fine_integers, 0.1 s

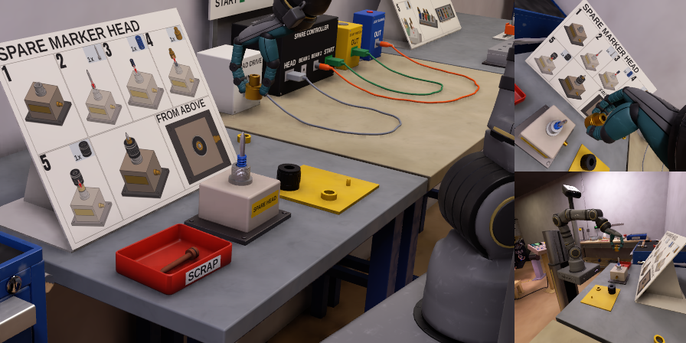R 462 -36 207, 0 -1 -100, 99 12 0, 18, tips 12 23 104, 20 54 105, 6 54 105. Base. Camera -309 904 536, 59 -73 -36, -77 -64 5
46244,-3614,20685,20790,23489,-52,1820,1232,2310,10421,2021,5356,10522,554,5424,10516,0,0,0

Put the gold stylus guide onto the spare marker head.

45790,-951,18524,20797,23536,0,320,1338,3417,10136,1910,4746,10334,542,4980,10348,11,3,0
